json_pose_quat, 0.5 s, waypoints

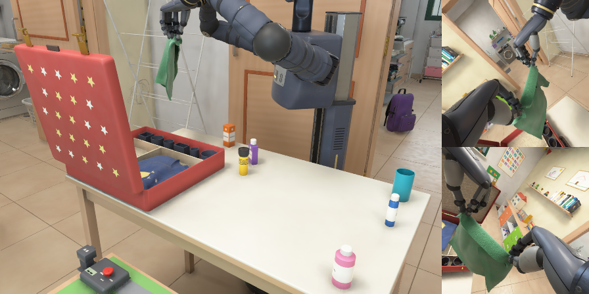R 518 -77 420, 32 9 -94, 91 25 33, 0, tips 16 38 124, 21 52 126, 6 53 126, -13 47 122, -28 49 109. L 518 87 417, 13 -19 -97, -57 79 -23, 0, tips 15 -38 125, 21 -52 126, 7 -53 126, -13 -47 121, -28 -49 110. Base. Camera 579 1333 533, -15 -91 -38, -99 17 0
{"right": {"position": [0.518, -0.077, 0.420], "rotation": [0.101, 0.595, 0.785, 0.136], "gripper": 0.000, "thumb": [0.016, 0.038, 0.124], "index": [0.021, 0.052, 0.126], "middle": [0.006, 0.053, 0.126], "ring": [-0.013, 0.047, 0.122], "little": [-0.028, 0.049, 0.109]}, "left": {"position": [0.518, 0.087, 0.417], "rotation": [0.033, -0.304, 0.946, -0.110], "gripper": 0.000, "thumb": [0.015, -0.038, 0.125], "index": [0.021, -0.052, 0.126], "middle": [0.007, -0.053, 0.126], "ring": [-0.013, -0.047, 0.121], "little": [-0.028, -0.049, 0.110]}, "base": [0.000, 0.000, 0.000]}

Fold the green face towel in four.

{"right": {"position": [0.518, -0.077, 0.432], "rotation": [0.105, 0.589, 0.789, 0.142], "thumb": [0.020, 0.076, 0.103], "index": [0.019, 0.029, 0.115], "middle": [0.005, 0.041, 0.120], "ring": [-0.013, 0.048, 0.122]}, "left": {"position": [0.518, 0.087, 0.429], "rotation": [0.038, -0.310, 0.943, -0.116], "thumb": [0.020, -0.078, 0.102], "index": [0.019, -0.028, 0.114], "middle": [0.005, -0.040, 0.119]}}
